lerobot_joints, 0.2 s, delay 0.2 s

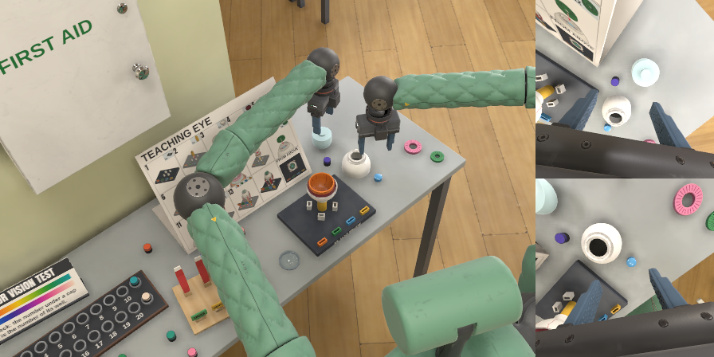R joints 121 48 -118 111 -72 80 -109, 726 -238 132, 0 1 -100, -26 -97 -1, 69. L joints 102 9 -93 73 102 -93 -76, 861 -140 164, -1 0 -100, 64 -77 -1, 76. Torso joints 486. Base. Camera -231 373 1418, 60 -18 -78, -38 -92 -8
{"right_j1.pos": 121.5, "right_j2.pos": 48.2, "right_j3.pos": -117.6, "right_j4.pos": 110.6, "right_j5.pos": -72.1, "right_j6.pos": 79.7, "right_j7.pos": -109.3, "right_grip.pos": 62, "left_j1.pos": 102.4, "left_j2.pos": 9.4, "left_j3.pos": -92.8, "left_j4.pos": 73.3, "left_j5.pos": 101.7, "left_j6.pos": -92.7, "left_j7.pos": -76.5, "left_grip.pos": 69, "t1.pos": 485.7, "forward.pos": 0.0, "left.pos": 0.0, "turn_left.pos": 0.0}

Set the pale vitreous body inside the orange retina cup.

{"right_j1.pos": 120.2, "right_j2.pos": 54.3, "right_j3.pos": -119.9, "right_j4.pos": 106.9, "right_j5.pos": -75.4, "right_j6.pos": 80.5, "right_j7.pos": -121.0, "right_grip.pos": 62, "left_j1.pos": 98.9, "left_j2.pos": 5.5, "left_j3.pos": -94.9, "left_j4.pos": 65.2, "left_j5.pos": 99.2, "left_j6.pos": -89.6, "left_j7.pos": -81.0, "left_grip.pos": 69, "t1.pos": 485.2, "forward.pos": -0.1, "left.pos": 0.0, "turn_left.pos": 0.0}
